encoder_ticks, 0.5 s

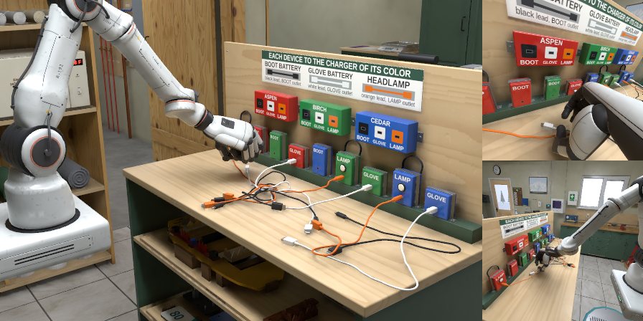R joints -10 18 123 -116 24 158, 697 61 51, 38 25 -89, 72 -69 11, 6, tips 24 46 155, 25 87 157, 9 61 105, -14 57 94, -30 55 84. Torso joints 517. Base. Camera -276 -1300 570, 55 78 -30, 81 -58 -2
1938,2250,3444,728,2324,3842,6,24,46,155,25,87,157,9,61,105,-14,57,94,-30,55,84,517,0,0,2048

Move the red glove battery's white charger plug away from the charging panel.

1879,2338,3420,602,2459,3939,4,25,48,154,25,85,155,9,62,106,-14,57,93,-29,55,84,517,0,0,2048
